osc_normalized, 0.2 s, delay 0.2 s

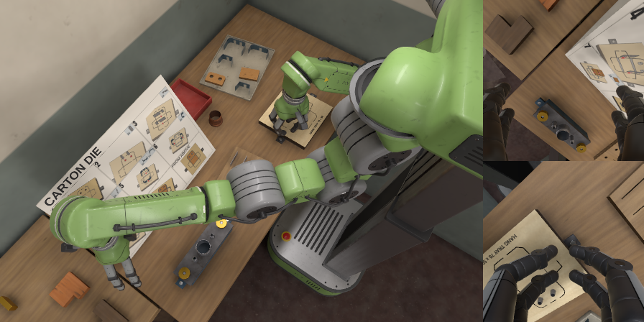R 299 28 63, 2 0 -100, 59 81 1, 13, tips 19 -14 147, 18 15 146, -18 15 147, -18 -15 147. L 401 580 164, 0 0 -100, 71 -71 0, 126, tips 18 74 147, 18 -74 147, -18 -74 147, -18 74 147. Base. Camera 95 561 979, 25 -35 -90, -82 -57 0

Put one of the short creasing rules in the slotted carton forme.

[0.033, 0.104, 0.001, -0.006, -0.015, 0.452, 0.79, 0.000, 0.000, 0.000, 0.000, 0.000, 0.000, 0.000, 0.000, 0.000, 0.000, 0.000, 0.000, 0.000, 0.000, 0.000, 0.000, 0.000, 0.000, -1.00, 0.000, 0.000, 0.000, 0.000, 0.000, 0.000, 0.000, 0.000, 0.000, 0.000, 0.000, 0.000, 0.000, 0.000, 0.000]
